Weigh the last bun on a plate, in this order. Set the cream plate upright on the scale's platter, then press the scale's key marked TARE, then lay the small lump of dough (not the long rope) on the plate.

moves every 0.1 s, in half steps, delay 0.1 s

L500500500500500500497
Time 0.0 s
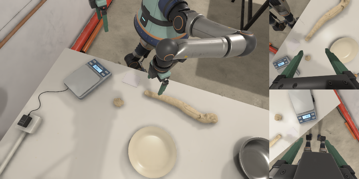C565 R474644405501600500456500590080e469597475 L533657328499600499543500410080e602606343

L504506495496504500500
L510516485491512501491
L521530470483524504500
L529544456474536505491
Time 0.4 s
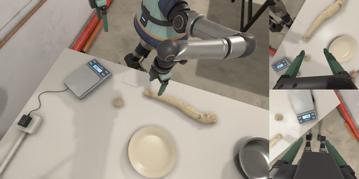C565 R474644405501600500456500590080e469597475 L534659326499600495537496407068e604607343

L534552449468544504500
L535554445466546504491
L535554445467546506500
L536554448467544506491
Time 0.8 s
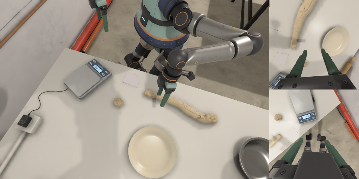C565 R474644405501600500456500590080e469597475 L541670314489596473507474404051e615611349

L537554446467544506500
L534554447465546505491
L532552448467546506500
L533552451467544506492
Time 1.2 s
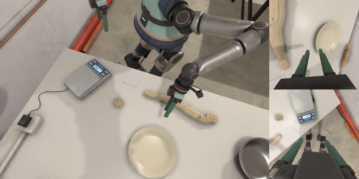C565 R474644405501600500456500590080e469597475 L549682303473586457476450416033e624608359

L534550449465544505500
L532550453467544506496
L527542461473538504500
L520530471480526503500
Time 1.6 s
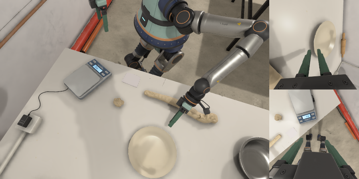C565 R474644405501600500456500590080e469597475 L556693292453573449455431443022e628609362

L510514485488514502500
L505504493
hold
hold
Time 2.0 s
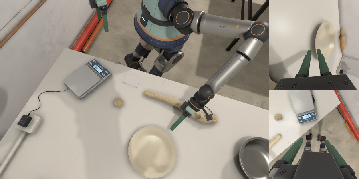C565 R474644405501600500456500590080e469597475 L558696289448568449451427452022e625609360

L496500499
L489506491
L481514484
L478518480
L478520480500502500500
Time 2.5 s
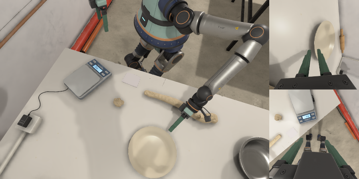C565 R474644405501600500456500590080e469597475 L555697287448568449451427452022e625612358

L481520482
L483520484
L486518486
L490516487
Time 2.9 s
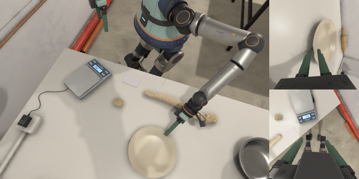C565 R474644405501600500456500590080e469597475 L551702283447568450451427453022e623617353

L492508493
hold
hold
L500500500500500500478
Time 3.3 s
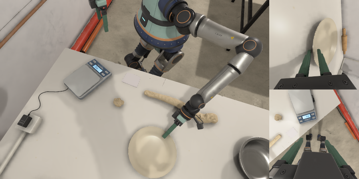C565 R474644405501600500456500590080e469597475 L549704281447568449451427453022e622620351

hold
hold
hold
hold
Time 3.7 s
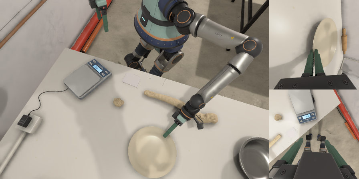C565 R474644405501600500456500590080e469597475 L549704281447568449451427452003e622620351

hold
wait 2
L499484504
L494462509e506478513
L483432515e511472522
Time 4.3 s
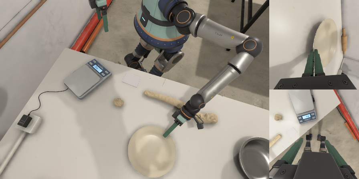C565 R474644405501600500456500590080e469597475 L549703282448569450451427452002e622619352

L471414525e511464526
L450430544499508504500
L427458563499516504500
L417482572499520502500
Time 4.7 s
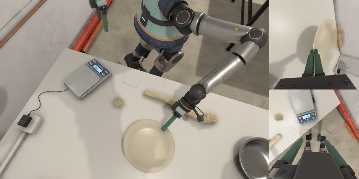C565 R474644405501600500456500590080e469596475 L543688288447569451449427453002e624612356

L416496574499520502500
L417500577501520503500
L417498577501520503500
L418500575499518502500e471542465
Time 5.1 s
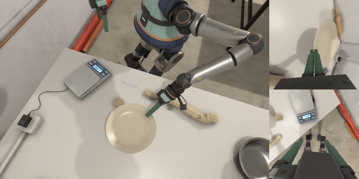C565 R474644405501600500456500590080e469597475 L524686305440569459443427461002e622617352

L415500578499520502500e464546460
L417498577501520503500
L417498577501520503500
L417500578499518502500
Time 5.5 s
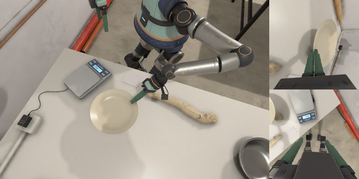C565 R474644405500600500456500590080e469597475 L506686322434569469439427469002e614626344

L417500578499520502500
L418498575501520503500
L417498578501520503500
L417500578499518502500
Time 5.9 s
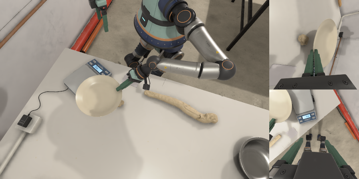C565 R474644405500600500456500590080e469597475 L488686339431569479435427478002e599637335

L417500577499518502500
L428506566499516502500e412536493
L439512560500514504500
L454518544
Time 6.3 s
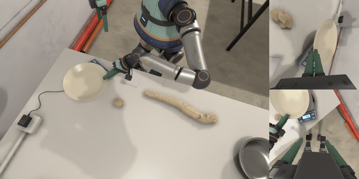C565 R474644405500600500456500590080e469597475 L471687355429569488432427486002e578647331

L472518527
L486510514
L496504505500500500500
hold
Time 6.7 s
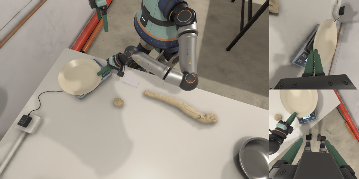C565 R474644405501600500456500590080e469597475 L463691362427568490433427488002e569652332

hold
hold
L500502500
L500508500
L500512500
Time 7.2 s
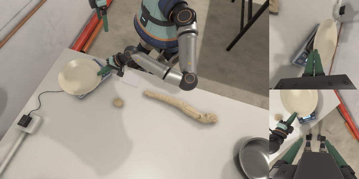C565 R474644405501600500456500590080e469597475 L463691362428568491433427488002e569652332

L500510500
L500508500
L500510500
L500510500
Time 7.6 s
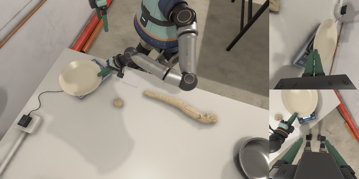C565 R474644405501600500456500590080e469597475 L463694362428568491433427488002e569653332

L500500500500500500500
hold
L500498500
hold
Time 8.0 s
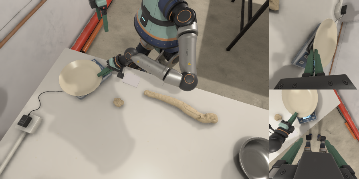C565 R474644405501600500456500590080e469597475 L463694362427568491433427488002e569653332

hold
hold
L501500498498500499519
hold
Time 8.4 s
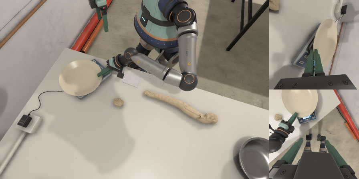C565 R474644405501600500456500590080e469597475 L463694362427568491433427488002e569653332

hold
hold
R500500500500500500493
R496510499499498502500
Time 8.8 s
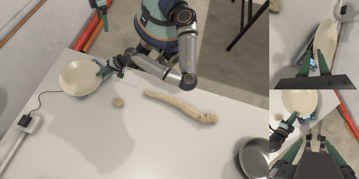C565 R474644405501600500456500590080e469597475 L463694362427568490433427489021e569653332

R490524494499494504478
R478548489496488505500 L510492502
R467572485494484509473 L523480503
R462586482494482510500 L534468501
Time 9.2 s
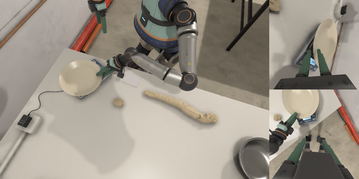C565 R472650403498600499452500588056e467599475 L464693362427568490433427489021e569653332

R461590480492480510472 L542462498501500498511
R461592478492478510500 L543470479503494486500
R461590480493480512470 L538486455508488469518
R461588480493480512500e486538497 L537500435513484458500
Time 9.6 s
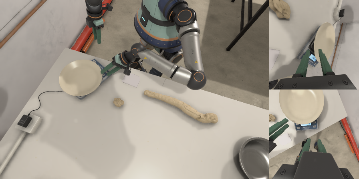C565 R463669399492599492439501579020e462609475 L473686360430571490430430487032e576647331

R463588479492480510500e488538497 L540506421515482452518
R473580482493486508500 L542514418516480450500
R481566488496494505500 L539520425515480452520
R489552491 L537524429513480451500
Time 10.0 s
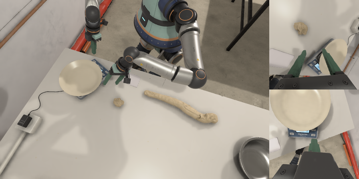C565 R456688395486598486429500571000e460618474 L482687344460591491414459470059e573644330

R492540493500498500500 L536526433513482451511
R495524496 L530520447511486461500
L521514463506490474500
L513508479502492486500
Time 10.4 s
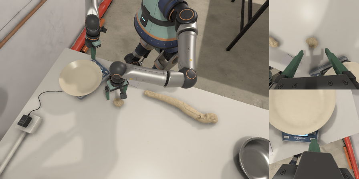C565 R454697393486598485428500569000e459623472 L489693330493600499410493456079e564644331

L504504491500496494500
R500500500
hold
hold
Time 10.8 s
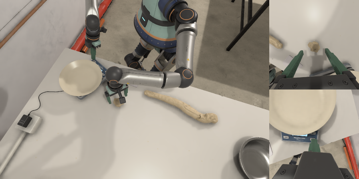C565 R454697393486598485428500570000e459623472 L491694328500600500412500453079e561644331

R501502498
R501506498
R503510499
R503510497
R503510497
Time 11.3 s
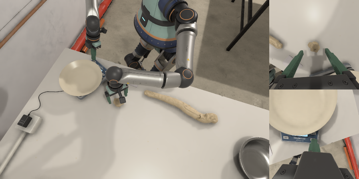C565 R454698393486598485428500570000e459624472 L491694328500600500412500453079e561644331

R501510498
R501510498
R503508497
R503508497
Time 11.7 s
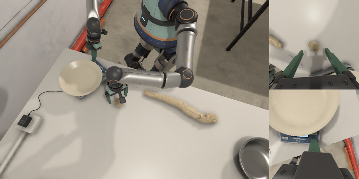C565 R454701392486598485428500570000e460625471 L491694328500600500412500453079e561644331

R501508498
R499508497
R499508497
R499508497
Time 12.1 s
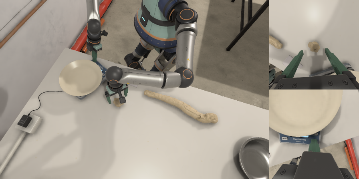C565 R455702392486598485428500570000e460626470 L491694328500600500412500453079e561644331

R500500500
hold
hold
hold
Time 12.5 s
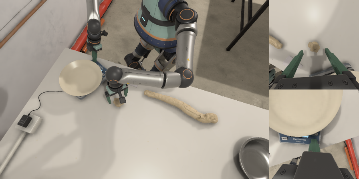C565 R455702392486598485428500570000e460626470 L491694327500600500412500453079e561644331

hold
hold
R502476505
R505450515500500500526
R502432533
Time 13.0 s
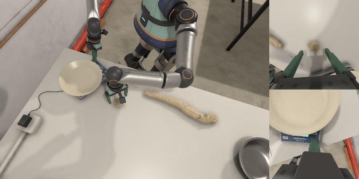C565 R455699393486598485428500570000e460625471 L491694327500600500412500453079e561644331

R499430551500502500540
R493436564500502500540
R489444569501500498540
R490454563501500498540
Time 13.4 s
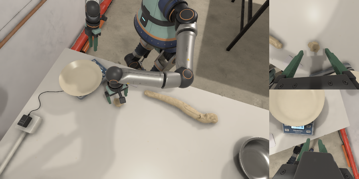C565 R454684405485598485429500570034e456615482 L491694328500600500412500453079e561644331

R491464550502500501540
R495480528502500501533
R499494508
R500500500
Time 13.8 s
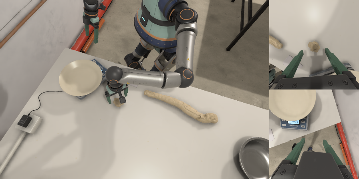C565 R453678414485598485429500570070e454611493 L491694328500600500412500453079e561644331

hold
L500502500
L500510500
L500524500
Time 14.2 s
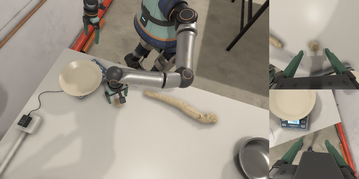C565 R453678413485598485429500570080e454611493 L490694328500600500412500453079e561644331

L500536500
L499544502
L499540502
L500534500
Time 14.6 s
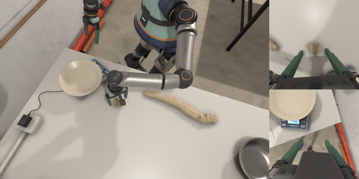C565 R453678413485598485429500570080e454611493 L490702328500600500412500453079e561647331

L500524500
L500520500
L500510500
hold
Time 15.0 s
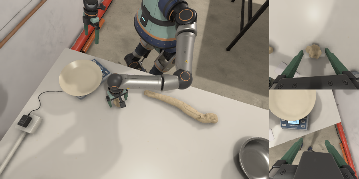C565 R453678413485598485429500570080e454611493 L490707328500600500412500453079e561649332

hold
L500500500500500500460
L500500500500500500460
L500500500500500500460
L500500500500500500466
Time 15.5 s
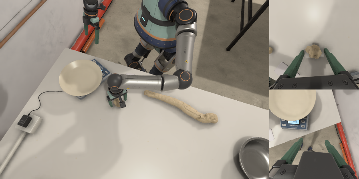C565 R453678413485598485429500570080e454611493 L490707328500600500412500453068e561649332

hold
hold
hold
L500500500500500500497
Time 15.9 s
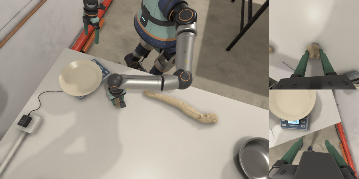C565 R453678413485598485429500570080e454611493 L490707328500600500412500453035e561649332

hold
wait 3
L495484502
L492462503
L486432507
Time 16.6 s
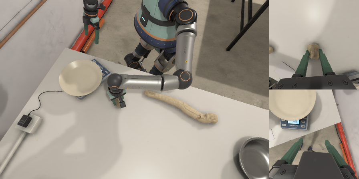C565 R453678413485598485429500570080e454611493 L490706328500600500412500453032e561649332

L480412513
L462412524
L443428533
L426456544e422476522
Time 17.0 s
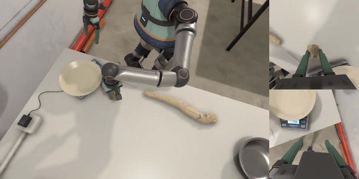C565 R453678413485598485429500570080e454611493 L485689331500600500412500453032e555644332

L413482551
L409496554
L409498554
L407500553
